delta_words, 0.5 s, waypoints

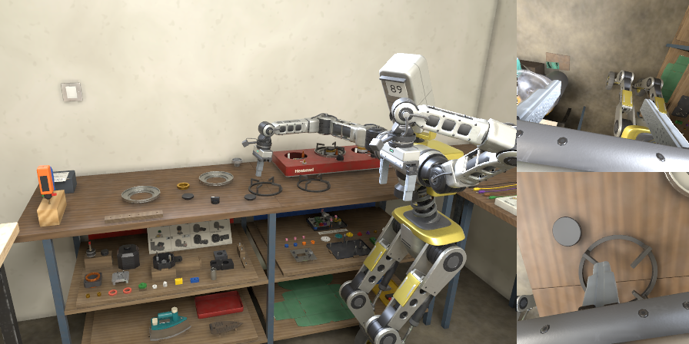R 5 697 1826, -16 98 -6, -37 0 93, 0. L 370 445 1067, 0 100 0, -26 0 97, 110. Base. Camera 789, 0 35 94, 100 -1 0

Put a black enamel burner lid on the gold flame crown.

R left 12 down 8 near 25 tipaway 0 open 40 L right 0 B500500500
